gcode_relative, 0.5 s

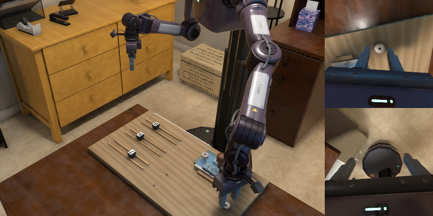R 417 -146 892, 0 0 -100, -34 -94 0, 110. L 356 698 825, 0 0 -100, 99 16 0, 39. Base. Camera 778 1218 1656, -28 -75 -60, -94 35 1

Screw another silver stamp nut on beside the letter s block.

T1 G91 G1 X0.3 Y0.1 Z-0.1
T2 G91 G1 X3.0 Y-0.3 Z-29.8 A-0.1 B-0.2 C-0.3 S15.5
